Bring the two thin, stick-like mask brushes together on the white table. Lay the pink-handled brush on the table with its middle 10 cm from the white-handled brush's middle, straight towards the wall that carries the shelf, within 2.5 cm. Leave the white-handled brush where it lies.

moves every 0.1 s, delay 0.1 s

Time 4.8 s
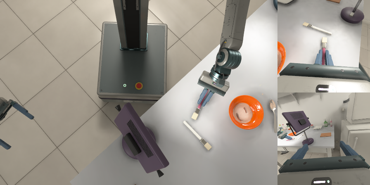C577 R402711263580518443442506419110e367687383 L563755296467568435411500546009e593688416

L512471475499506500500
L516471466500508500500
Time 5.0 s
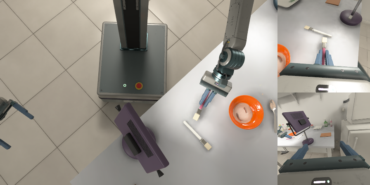C577 R402711263580518443442506419110e367687383 L565751294465568436412501548009e597687415

L520475457500511500500
L523479453499512501500
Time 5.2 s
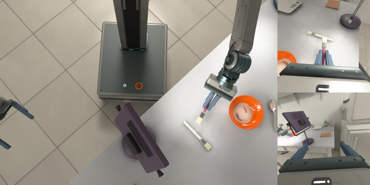C577 R402711263580518443442505419110e367687383 L567746288462568437414501552009e602686409

L525482450499513501500
L525485449499512501500
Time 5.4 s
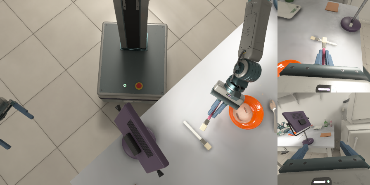C577 R402711263580518443442506419110e367687383 L571742280458568440418500558009e608685401

L525489450499512500500
L523493452499510500500
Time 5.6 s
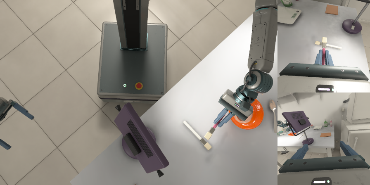C577 R402711263580518443442506419110e367687383 L575740271453567443423500564009e611685391

L520496458499508500500
L517499464500506500500
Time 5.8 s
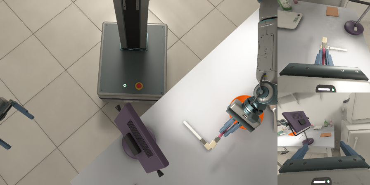C577 R402711263580518443442506419110e367687383 L579739263449567446427500569009e611686382

L513504474500504500500
L509506482
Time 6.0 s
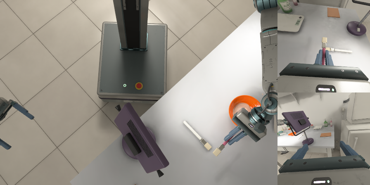C577 R402711263580518443442506419110e367687383 L582738256447567448430500572009e610687374

L505506491500501500500
hold
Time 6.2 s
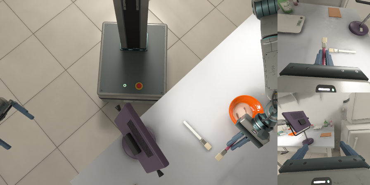C577 R402711263580518443442506419110e367687383 L584740252446567449432500573009e609688370

hold
hold
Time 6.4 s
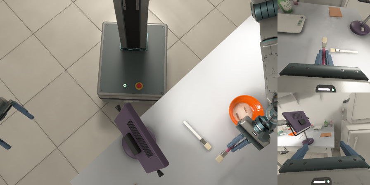C577 R402711263580518443442506419110e367687383 L585741251445567449432500573009e608689368

L494502497
L489507493
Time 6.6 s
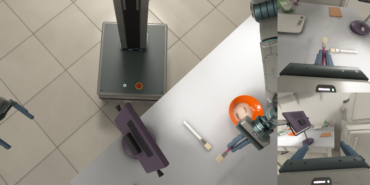C577 R402711263580518443442505419110e367687383 L585741251445567449432500573009e608689368

L484513488
L482519487
